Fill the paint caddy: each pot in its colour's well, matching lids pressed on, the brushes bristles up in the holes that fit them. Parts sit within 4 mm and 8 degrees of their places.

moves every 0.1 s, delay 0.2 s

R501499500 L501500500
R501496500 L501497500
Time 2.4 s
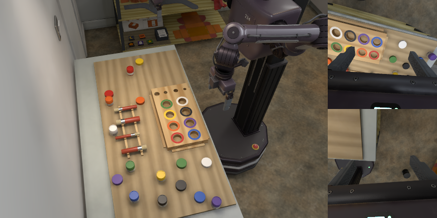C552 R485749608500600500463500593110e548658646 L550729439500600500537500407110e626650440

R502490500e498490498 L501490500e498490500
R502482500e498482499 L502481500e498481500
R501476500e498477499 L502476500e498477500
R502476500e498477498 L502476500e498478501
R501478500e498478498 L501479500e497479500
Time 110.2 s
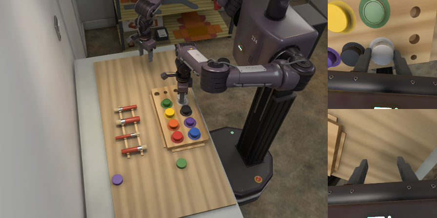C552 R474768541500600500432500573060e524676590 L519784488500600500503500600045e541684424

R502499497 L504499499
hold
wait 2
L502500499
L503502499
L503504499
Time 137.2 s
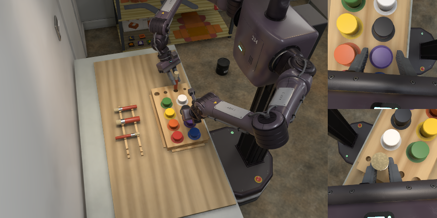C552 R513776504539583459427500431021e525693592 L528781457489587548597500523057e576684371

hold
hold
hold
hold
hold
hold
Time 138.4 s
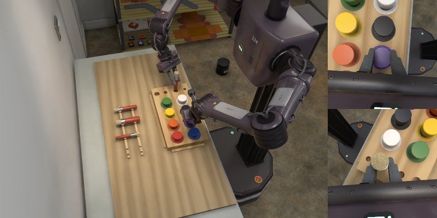C552 R513776504539583459427500431021e525693592 L527783457489587549597500523031e575684371

L502517499
L502518499
hold
hold
hold
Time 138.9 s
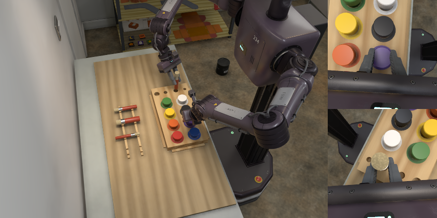C552 R514776504539583459428500431021e524693592 L527783457488586550597501523031e575684371

L502519499
L502520499
hold
hold
L502512499
L502503498
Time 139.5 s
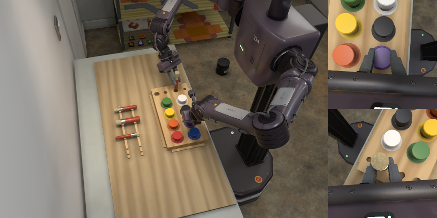C552 R514776504539583459427500431021e524693592 L527783457488586550597500522031e575685371

L502494497
L502486495
L503482488
L503485478
L501488466
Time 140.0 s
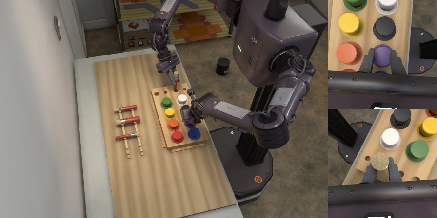C552 R513776504539583459427500431021e524693592 L527780455489587548597499523031e576683371

L500489457e531500486
L500490451e533502487
L500491449499500500500e530502490
L501491449e526504493
L501491449e523504495
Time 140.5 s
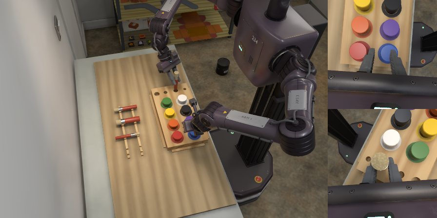C552 R513776504539583459427500431021e525693592 L527773433489587548597500523031e592681364

L501492450499500499500
L500492452499500499540
L499493458499500500540
L500494466499500500540
L501495476500500500540
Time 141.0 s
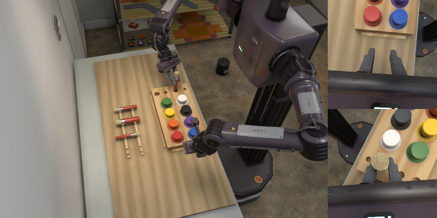C552 R513776504539583459427500431021e525693593 L527769408489587547597500523031e605682361

L501496486500500500540
L501498494499500500540
L500500499499500500540
hold
L501500501
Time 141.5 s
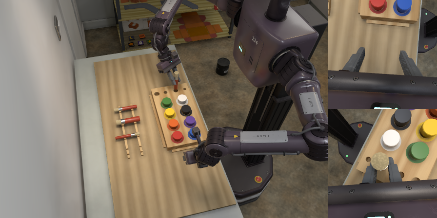C552 R513776504539583459427500431021e525693593 L527767396489588547597500523073e607682360

hold
hold
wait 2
R501500501 L501499501
L501499502
hold
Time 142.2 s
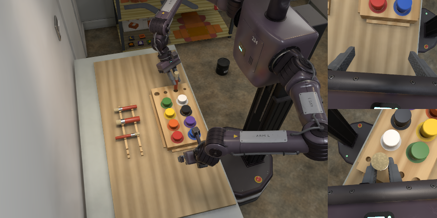C552 R513776504539583459427500431021e525693593 L527767396489588547597500523110e607682361

hold
hold
R502505501
R503509501
R502510501
R501511501
